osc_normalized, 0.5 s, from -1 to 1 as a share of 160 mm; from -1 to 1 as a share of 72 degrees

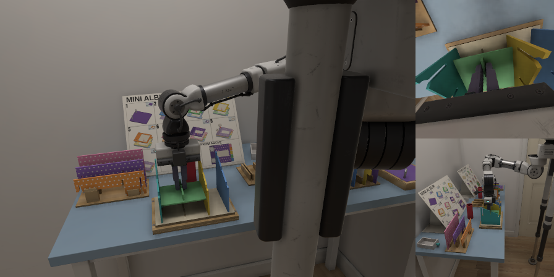R 519 311 77, 0 0 -100, 15 -99 0, 8. Base. Camera -127 257 443, 94 -4 -34, -6 -100 -5

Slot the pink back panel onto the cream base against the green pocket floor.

[0.000, 0.000, 0.100, 0.000, 0.000, 0.000, 0.60, 0.000, 0.000, 0.000]
